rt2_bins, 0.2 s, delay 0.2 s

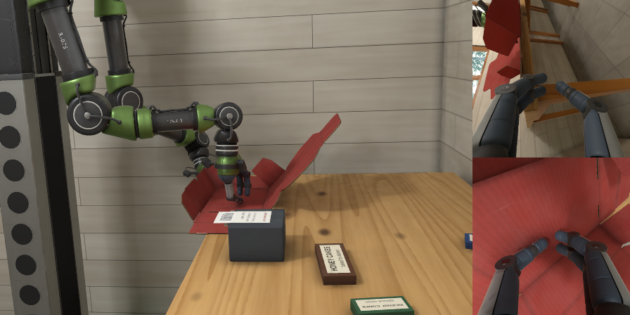R 499 -51 805, 18 50 -85, 28 80 53, 12, tips 0 -15 145, 12 14 146, -12 14 146. L 374 287 738, 49 -82 -30, -16 26 -95, 13, tips 0 15 145, 12 -15 147, -12 -15 146. Base. Camera 673 -1434 1187, -13 97 -19, 99 12 -4

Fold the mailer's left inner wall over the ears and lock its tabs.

0 128 128 128 128 128 128 171 128 128 128 128 128 128 128 128 128 128 128 128 127 127 128 227 128 128 128 128 128 128 128 128 128 128 128 128
